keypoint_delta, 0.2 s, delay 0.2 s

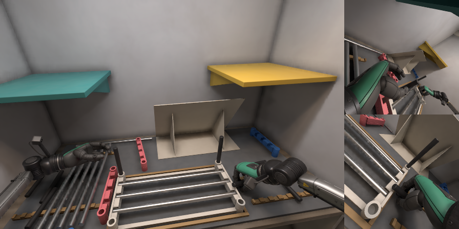R 243 506 402, -2 100 6, -33 -7 94, 4, tips 15 37 124, 24 54 126, 6 56 125, -9 40 65, -21 39 58. L -264 378 456, 98 0 -21, -20 -8 -98, 27, tips 15 -26 125, 24 -68 125, 6 -68 126, -10 -40 66, -21 -39 59. Base. Head 22 23. Camera 533, -1 44 90, 100 2 0

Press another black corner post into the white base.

R500500500507502480493499520t500490500i499511499m500509500r499500501l500500500 L500500500499500496501500505t500500500i500500500m500499500r500500500l500500500 B500500500
